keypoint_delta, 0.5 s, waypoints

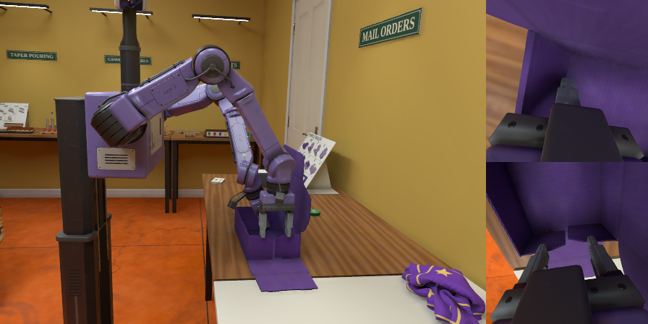R 112 415 1052, 0 100 0, 99 0 17, 67. L 96 472 1266, 33 92 21, 21 15 -97, 0. Base. Camera 1306, 1 19 98, 100 -4 0

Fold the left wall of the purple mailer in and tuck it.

R502513500503500500495500499 L498507531502501499500499507 B500500500
